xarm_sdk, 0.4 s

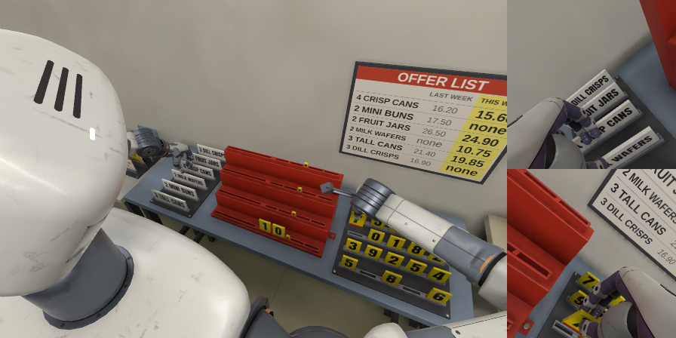R 569 -228 932, 4 0 -100, 100 0 4, 2, tips 15 37 124, 24 54 126, 6 55 125, -10 41 60, -21 41 54. L 572 412 905, 3 0 -100, -100 1 -3, 25, tips 15 -27 124, 24 -68 125, 6 -67 125, -10 -40 66, -21 -39 60. Base. Camera 25 -206 1571, 64 37 -67, 44 -90 -8
right.set_servo_cartesian([569.4, -227.7, 932.4, 177.8, -0.3, 89.8])
right.set_gripper_position(21)
right.move_thumb(15.0, 36.9, 124.4)
right.move_index(24.0, 54.2, 125.7)
right.move_middle(6.0, 54.6, 124.9)
right.move_ring(-10.2, 41.0, 59.8)
right.move_little(-21.3, 40.9, 53.8)
left.set_servo_cartesian([572.0, 411.5, 905.0, -178.2, 0.2, -90.6])
left.set_gripper_position(224)
left.move_thumb(15.1, -26.7, 124.5)
left.move_index(23.7, -67.5, 125.4)
left.move_middle(5.8, -66.7, 125.2)
left.move_ring(-9.6, -40.3, 66.0)
left.move_little(-21.3, -39.2, 59.7)
base.move(0.0, 0.0, 0.0)

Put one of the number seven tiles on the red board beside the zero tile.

right.set_servo_cartesian([505.7, -165.7, 939.4, 177.3, -0.1, 89.8])
right.set_gripper_position(0)
right.move_thumb(15.2, 43.0, 122.8)
right.move_index(23.3, 51.0, 124.6)
right.move_middle(5.8, 51.8, 123.5)
right.move_ring(-10.5, 41.2, 59.6)
right.move_little(-20.8, 40.9, 53.5)
left.set_servo_cartesian([571.9, 411.6, 905.0, -178.2, 0.2, -90.6])
left.set_gripper_position(226)
left.move_thumb(15.0, -26.6, 124.5)
left.move_index(23.8, -66.6, 125.6)
left.move_middle(5.8, -66.8, 125.3)
left.move_ring(-9.7, -40.3, 66.2)
left.move_little(-21.2, -39.2, 60.3)
